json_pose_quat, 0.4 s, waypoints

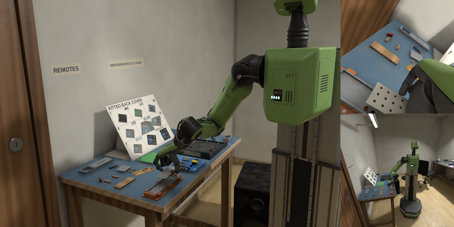R 319 -367 52, 0 0 -100, 31 -95 -1, 22, tips 17 21 107, 17 71 108, 6 45 63, -10 42 56. Base. Camera 1002 446 534, -64 -74 -22, -75 66 -3
{"arm": {"position": [0.319, -0.367, 0.052], "rotation": [0.003, -0.988, -0.155, 0.001], "gripper": 0.022, "thumb": [0.017, 0.021, 0.107], "index": [0.017, 0.071, 0.108], "middle": [0.006, 0.045, 0.063], "ring": [-0.010, 0.042, 0.056]}, "base": [0.000, 0.000, 0.000]}

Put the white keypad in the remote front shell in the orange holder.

{"arm": {"position": [0.319, -0.367, 0.045], "rotation": [-0.001, -0.988, -0.154, 0.002], "gripper": 0.007, "thumb": [0.017, 0.025, 0.105], "index": [0.017, 0.066, 0.106]}}
